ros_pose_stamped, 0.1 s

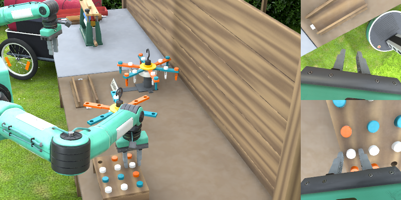R 488 -403 80, 2 0 -100, -97 22 -2, 38. L 438 342 256, 1 -1 -100, -77 -64 0, 28. Base. Camera -44 -1518 1038, 42 77 -49, 88 -47 1
right_pose: {position: {x: 0.4879, y: -0.4027, z: 0.0799}, orientation: {x: -0.623, y: 0.782, z: -0.005, w: 0.007}}
right_gripper: {position: 0.0380}
left_pose: {position: {x: 0.4381, y: 0.3422, z: 0.2559}, orientation: {x: 0.906, y: -0.423, z: 0.005, w: 0.001}}
left_gripper: {position: 0.0278}
base: {forward: 0.0000, left: 0.0000, turn_left: 0.000}

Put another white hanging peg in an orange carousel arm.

right_pose: {position: {x: 0.4881, y: -0.4015, z: 0.0799}, orientation: {x: -0.623, y: 0.782, z: -0.005, w: 0.007}}
left_pose: {position: {x: 0.4383, y: 0.3421, z: 0.2558}, orientation: {x: 0.906, y: -0.423, z: 0.005, w: 0.002}}
base: {forward: 0.0000, left: 0.0001, turn_left: 0.000}
